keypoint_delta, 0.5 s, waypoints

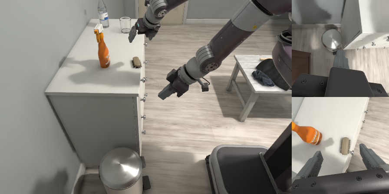R -28 411 841, -35 80 48, 89 12 45, 94. L 61 488 519, -56 81 15, 25 0 97, 0. Camera 1389, -1 69 72, 100 1 0

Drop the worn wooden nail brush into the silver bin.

R494602509501499503503499500 L500583501502500504499500495
